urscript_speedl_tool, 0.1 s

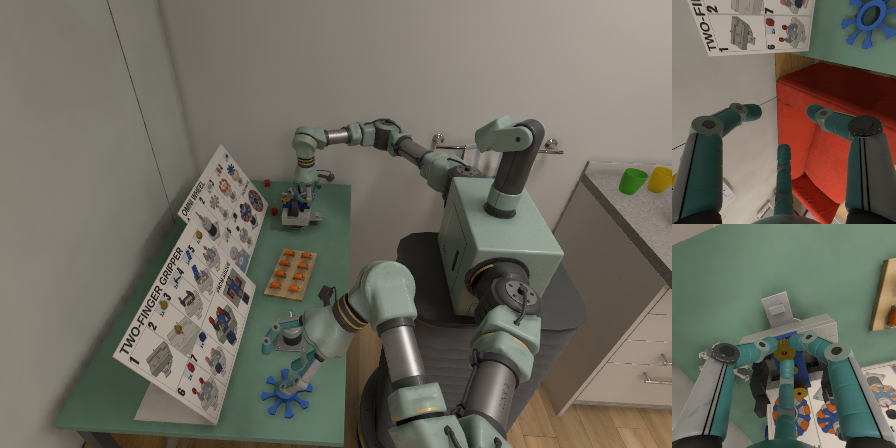R -84 805 1142, 0 100 -1, -76 0 -65, 18, tips 0 -17 146, 16 5 146, -13 12 145. L -77 611 366, -69 71 -15, 58 67 47, 59, tips 0 38 146, 32 -19 147, -32 -19 147. Base. Camera 1711, 2 62 78, 100 -3 0

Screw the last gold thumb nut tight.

speedl(in_tool([0.000, 0.000, 0.000, 0.00, 0.00, 0.08]), a=5) # right
rq_move(249) # right
set_thumb([0.000, 0.000, 0.000]) # right
set_index([-0.009, 0.015, 0.000]) # right
set_middle([0.000, 0.000, 0.000]) # right
speedl(in_tool([0.000, 0.000, 0.000, 0.00, 0.00, 0.00]), a=5) # left
rq_move(148) # left
set_thumb([0.000, 0.000, 0.000]) # left
set_index([0.000, 0.000, 0.000]) # left
set_middle([0.000, 0.000, 0.000]) # left
set_base([0.000, 0.000, 0.00])
